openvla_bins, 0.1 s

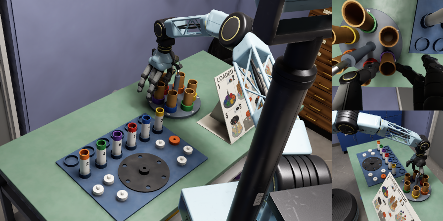R -26 -118 1801, -11 78 62, -70 38 -60, 37, tips 0 -31 175, 30 98 175, 0 29 177, -30 94 176. Camera 2007, 10 -78 -62

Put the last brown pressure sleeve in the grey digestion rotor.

128 129 129 128 128 128 37 128 128 128 128 128 128 128 128 128 128 128 128
